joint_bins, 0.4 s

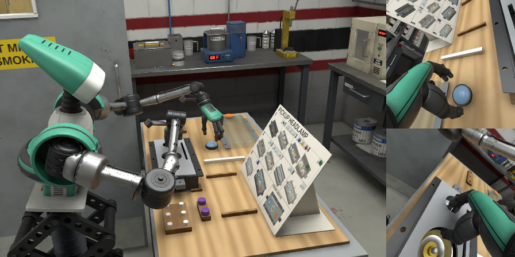R joints 79 22 -67 106 85 -68 -11, 402 115 82, -3 9 -100, 1 100 9, 40, tips 15 21 124, 24 74 125, 7 76 125, -10 43 56, -22 42 51. L joints 73 48 -47 82 90 -78 -35, 597 227 75, 1 0 -100, -51 86 -1, 69, tips 15 -5 125, 23 -89 126, 6 -89 125, -10 -40 66, -22 -39 60. Torso joints 209. Base. Camera 293 -1270 773, 14 91 -40, 99 -16 -3

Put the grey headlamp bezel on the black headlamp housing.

125 127 128 127 127 132 126 66 128 128 128 128 128 128 128 128 128 128 128 128 128 128 128 128 128 128 128 128 128 128 184 128 128 128 128 128 128 128 128 128 128 128 128 128 128 128 128 128 128 128
